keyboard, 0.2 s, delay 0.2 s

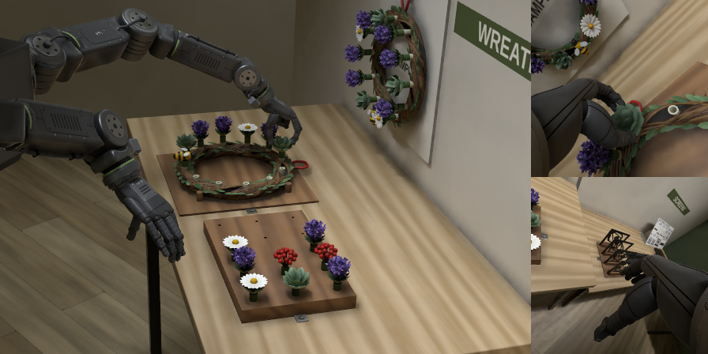R -162 750 1274, -1 100 0, 87 0 -50, 81, tips 13 -10 103, 18 89 104, 3 90 105, -11 90 102, -24 88 86. L 67 892 2041, 0 100 0, -98 0 -22, 41, tips 13 -13 105, 20 -66 105, 6 -66 105, -9 -36 47, -18 -35 42. Base. Camera 957, 1 44 90, 100 -3 0

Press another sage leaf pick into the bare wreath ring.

L> f2 s1 x15
